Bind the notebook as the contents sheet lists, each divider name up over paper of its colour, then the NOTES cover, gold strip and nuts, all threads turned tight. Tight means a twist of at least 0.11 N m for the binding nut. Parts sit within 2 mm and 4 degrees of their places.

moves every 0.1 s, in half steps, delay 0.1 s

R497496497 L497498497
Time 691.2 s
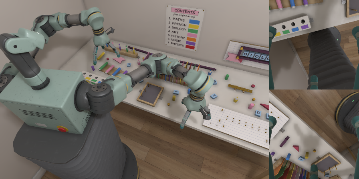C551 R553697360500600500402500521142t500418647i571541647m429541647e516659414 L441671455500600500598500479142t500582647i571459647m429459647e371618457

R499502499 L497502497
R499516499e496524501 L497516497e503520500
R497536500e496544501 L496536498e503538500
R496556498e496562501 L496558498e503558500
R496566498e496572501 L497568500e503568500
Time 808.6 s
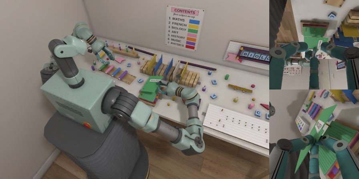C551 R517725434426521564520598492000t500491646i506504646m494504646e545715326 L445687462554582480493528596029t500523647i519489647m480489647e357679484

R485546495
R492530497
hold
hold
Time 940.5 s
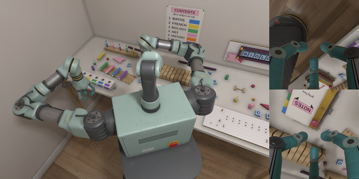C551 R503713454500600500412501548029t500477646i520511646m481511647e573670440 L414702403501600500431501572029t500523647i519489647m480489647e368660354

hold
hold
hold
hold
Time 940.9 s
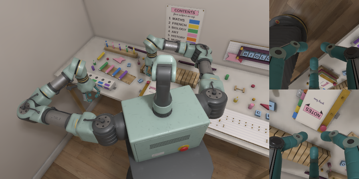C551 R510712451499600500412499548029t500477646i520511646m481511647e575670439 L420700399500600500430500572029t500523647i519489647m480489647e371660352

hold
hold
hold
hold
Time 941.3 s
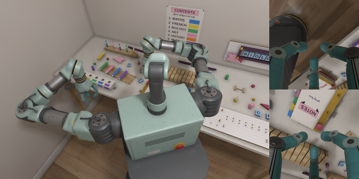C551 R507712451500600500412500547029t500477646i520511646m481511647e575670439 L418701400501600500430500572029t500523647i519489647m480489647e370660352

hold
hold
hold
hold
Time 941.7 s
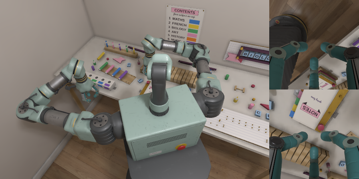C551 R508712451500600500412500547029t500477646i520511646m481511647e575670439 L418701400501600500430500572029t500523647i519489647m480489647e371660352

hold
hold
R523500498500494500500
R544504497500486500500
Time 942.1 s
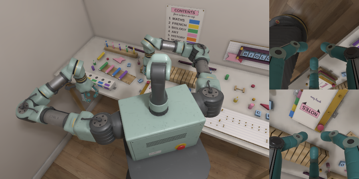C551 R508712451500600500412500547029t500477646i520511646m481511647e576670439 L419701400501600500430500572029t500523647i519489647m480489647e371660352

R577508494500474500500
R603512493500462500500
R623514491500454500500
R635516491500450500500
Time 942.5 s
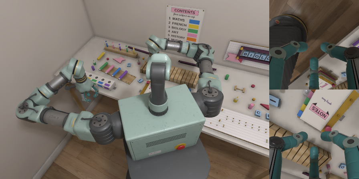C551 R519714451500600500406500535029t500477646i520511646m481511647e589670436 L418701400501600500430500572029t500523647i519489647m480489647e371660352

R640516491499448501500
R642518493499448501500
R643518491499446499500
R643518491499446499500
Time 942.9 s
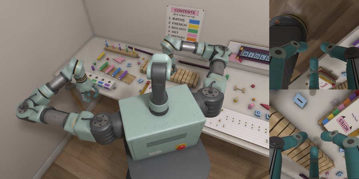C551 R540717450499600500400499508029t500477646i520511646m481511647e609669428 L419701400501600500430500572029t500523647i519489647m480489647e371660352

R642516490500446500500
R642516490500446500500
R642516490500446500500
R643516491500446500500
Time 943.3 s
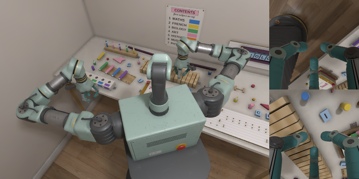C551 R561720448500600500402500480029t500477646i520511646m481511647e626666415 L419701400501600500430500572029t500523647i519489647m480489647e371660352

R642512493500446500500
R642508493500448500500
R640504491500446500500
R640502491500446500500
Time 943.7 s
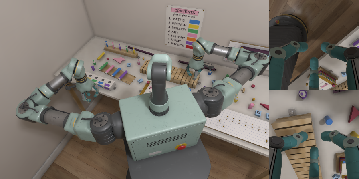C551 R583722447500600500412500453029t500477646i520511646m481511647e639663401 L419701400501600500430500572029t500523647i519489647m480489647e371660352

R640500491500446500500
R642498490500446500500
R640498491501446499500
R642496490501446499500
